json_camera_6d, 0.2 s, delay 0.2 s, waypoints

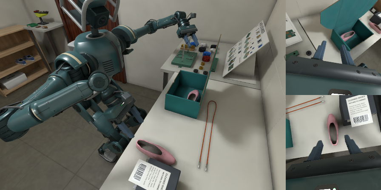R -27 116 548, 53 77 35, -43 60 -67, 64. L 297 -300 895, 32 92 -25, -93 26 -24, 42. Base. Camera 582, -4 -76 -64
{"right": {"position": [-0.027, 0.116, 0.548], "rotation": [0.730, -0.207, -0.651, -0.432, 0.598, -0.675], "gripper": 0.064}, "left": {"position": [0.297, -0.300, 0.895], "rotation": [0.158, -0.307, -0.938, -0.934, 0.262, -0.243], "gripper": 0.042}, "base": [0.000, 0.000, 0.000]}

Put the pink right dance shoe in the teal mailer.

{"right": {"position": [-0.030, 0.122, 0.543], "rotation": [0.721, -0.195, -0.665, -0.452, 0.595, -0.665], "gripper": 0.064}, "left": {"position": [0.297, -0.300, 0.895], "rotation": [0.159, -0.306, -0.939, -0.934, 0.262, -0.243], "gripper": 0.042}, "base": [0.000, 0.000, 0.000]}
